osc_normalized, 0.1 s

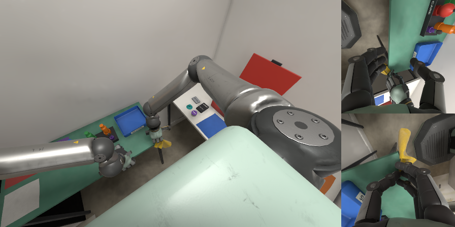R 449 -151 30, 0 0 -100, -96 26 0, 0, tips 0 -3 142, 23 2 144, 0 13 148, -23 1 144. L 407 52 148, 42 -9 -90, 91 4 42, 56, tips 0 37 145, 23 -36 147, 0 -36 146, -23 -36 146. Base. Camera 116 -41 807, 48 -32 -82, -55 -83 0

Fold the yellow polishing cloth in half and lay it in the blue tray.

[0.000, 0.000, 0.000, 0.000, 0.000, 0.000, 0.99, 0.000, 0.000, 0.000, 0.000, 0.000, 0.000, 0.000, 0.000, 0.000, 0.000, 0.000, 0.000, 0.000, 0.000, 0.000, 0.000, 0.000, 0.000, 0.11, 0.000, 0.000, 0.000, 0.000, 0.000, 0.000, 0.000, 0.000, 0.000, 0.000, 0.000, 0.000, 0.000, 0.000, 0.000]
